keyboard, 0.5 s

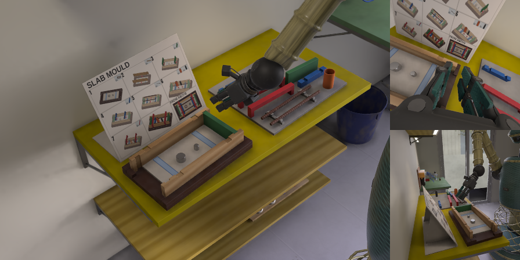R 13 1003 1209, -52 73 44, 65 0 76, 25. Base. Camera 1141, -5 68 73, 100 7 0

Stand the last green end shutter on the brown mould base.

> d52 r7 w49 q20 x5
